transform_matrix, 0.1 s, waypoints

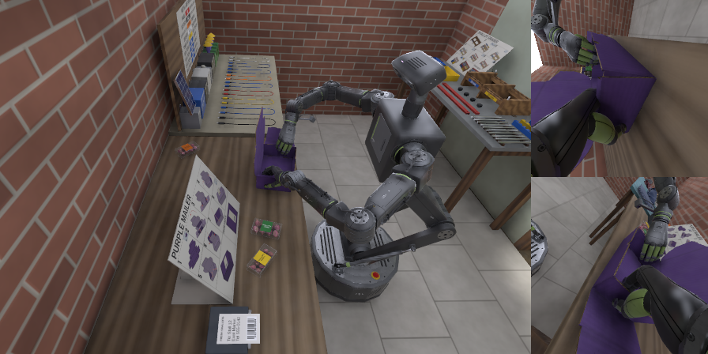R 472 -149 38, 22 0 -97, 4 100 1, 0, tips 16 42 124, 21 54 125, 3 53 125, -12 44 119, -27 49 109. L 551 83 30, 66 -11 -74, 13 99 -3, 3, tips 13 -38 123, 21 -57 124, 4 -56 124, -12 -57 121, -27 -57 109. Base. Camera 561 972 905, 0 -73 -68, -100 -4 4
right matrix: -0.974 0.045 0.223 0.472 0.046 0.999 0.001 -0.149 -0.222 0.012 -0.975 0.038; gripper: 0.000; thumb: 0.016 0.042 0.124; index: 0.021 0.054 0.125; middle: 0.003 0.053 0.125; ring: -0.012 0.044 0.119; little: -0.027 0.049 0.109
left matrix: -0.740 0.129 0.660 0.551 0.077 0.991 -0.108 0.083 -0.668 -0.029 -0.744 0.030; gripper: 0.003; thumb: 0.013 -0.038 0.123; index: 0.021 -0.057 0.124; middle: 0.004 -0.056 0.124; ring: -0.012 -0.057 0.121; little: -0.027 -0.057 0.109
base: 0.000 0.000 0.000

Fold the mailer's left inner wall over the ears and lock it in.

right matrix: -0.972 0.038 0.233 0.473 0.038 0.999 -0.002 -0.149 -0.233 0.007 -0.973 0.035; thumb: 0.020 0.073 0.107; index: 0.020 0.035 0.116; middle: 0.005 0.042 0.119; ring: -0.012 0.043 0.119; little: -0.027 0.050 0.109
left matrix: -0.731 0.130 0.670 0.552 0.072 0.991 -0.113 0.083 -0.679 -0.034 -0.733 0.028; gripper: 0.000; thumb: 0.013 -0.066 0.109; index: 0.020 -0.050 0.122; middle: 0.005 -0.046 0.120; ring: -0.012 -0.053 0.119; little: -0.028 -0.057 0.110
